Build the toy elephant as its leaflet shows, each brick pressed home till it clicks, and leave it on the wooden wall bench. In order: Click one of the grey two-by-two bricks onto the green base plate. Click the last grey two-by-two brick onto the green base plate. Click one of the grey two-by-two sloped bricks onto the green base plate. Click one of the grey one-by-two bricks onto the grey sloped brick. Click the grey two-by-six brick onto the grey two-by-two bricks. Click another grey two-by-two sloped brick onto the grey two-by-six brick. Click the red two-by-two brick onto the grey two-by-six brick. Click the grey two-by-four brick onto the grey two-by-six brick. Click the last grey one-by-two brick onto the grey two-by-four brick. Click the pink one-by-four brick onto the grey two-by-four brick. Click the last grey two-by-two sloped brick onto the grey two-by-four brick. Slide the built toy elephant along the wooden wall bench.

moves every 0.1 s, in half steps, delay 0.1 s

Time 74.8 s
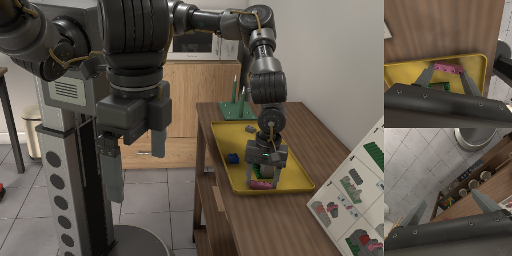C528 R482576351500600500538500593110e421493360 L554651448500600500403500524063e548550502

hold
L500468500
L500436502
L500412502e498430510
L499408508500496500500
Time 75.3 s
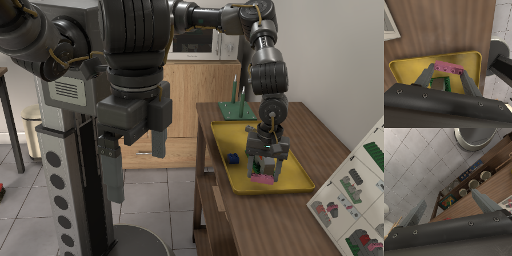C528 R482576351500600500538500593110e421494360 L554640448500600500403500524063e548541503

L503418532502488500500
L507440560502480500500
L510462583500474500500
L512478595500474502500
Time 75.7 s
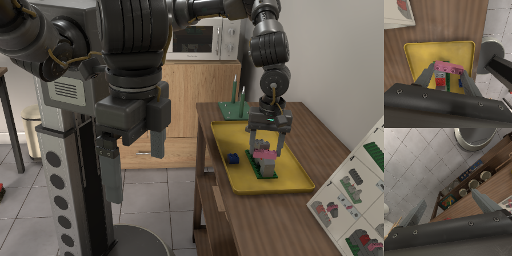C528 R482576350500600500538500592110e420494360 L555626459501600500401501511063e552531516

L513488599500474502500
L510494596500476502500
L508506582500480500500
L505516564502486500500
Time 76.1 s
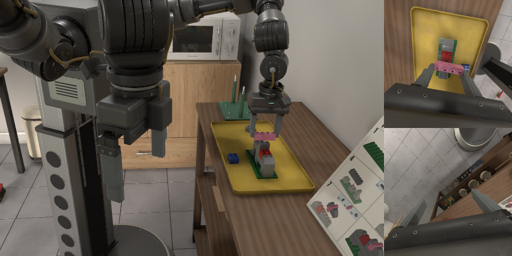C528 R482576351500600500538500593110e421494360 L558625479500600499400500494063e558530535

L503518536502492500500
L502512512
L500506500
hold
